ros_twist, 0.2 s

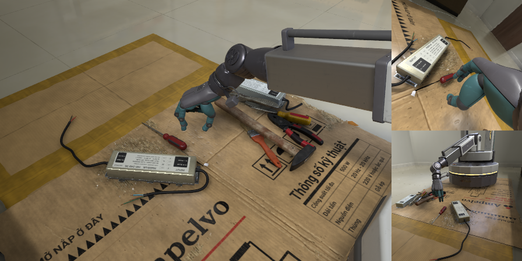R 763 -17 86, 0 1 -100, 83 56 1, 42, tips 15 19 121, 23 76 123, 7 76 123, -9 31 79, -18 32 70. Camera 325 434 655, 51 -53 -68, -72 -69 0

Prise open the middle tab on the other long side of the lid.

twist: {linear: {x: 0.029, y: 0.022, z: 0.010}, angular: {x: -0.01, y: 0.01, z: -1.49}}
gripper: {position: 0.042}
thumb: {thumb_x: 0.000, thumb_y: 0.000, thumb_z: 0.000}
index: {index_x: 0.000, index_y: 0.000, index_z: 0.000}
middle: {middle_x: 0.000, middle_y: 0.000, middle_z: 0.000}
ring: {ring_x: 0.000, ring_y: 0.000, ring_z: 0.000}
little: {little_x: 0.000, little_y: 0.000, little_z: 0.000}
